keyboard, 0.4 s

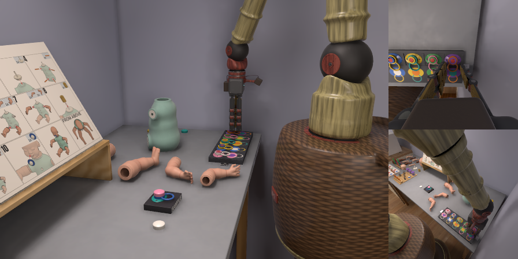R 156 384 1334, 1 100 -1, 20 0 98, 39. Base. Camera 437, 0 29 96, 100 1 0

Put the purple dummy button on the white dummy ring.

> a46 r69 w3 z3
